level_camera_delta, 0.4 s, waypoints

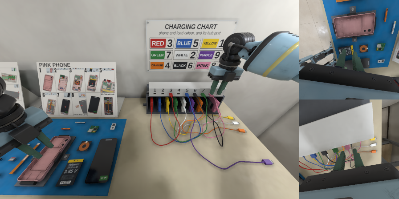R 324 266 412, 0 100 -1, 100 0 -5, 25. L -320 299 147, 0 100 0, 34 0 94, 21. Base. Head 0 37. Camera 426, 0 61 80, 100 0 0

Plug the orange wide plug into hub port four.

R523494474500534500500 L500500500 B500500500
